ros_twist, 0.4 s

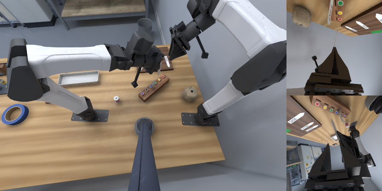R 297 -114 214, -14 70 -70, -98 -1 18, 31. L 269 -56 160, 45 -71 -54, 85 53 -1, 1. Camera -99 2 623, 42 2 -91, 4 -100 0

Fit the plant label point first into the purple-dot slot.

right_twist: {linear: {x: -0.074, y: 0.089, z: 0.032}, angular: {x: 0.23, y: -0.18, z: 0.56}}
right_gripper: {position: 0.031}
left_twist: {linear: {x: -0.076, y: 0.115, z: 0.080}, angular: {x: -0.02, y: -0.01, z: -0.43}}
left_gripper: {position: 0.000}
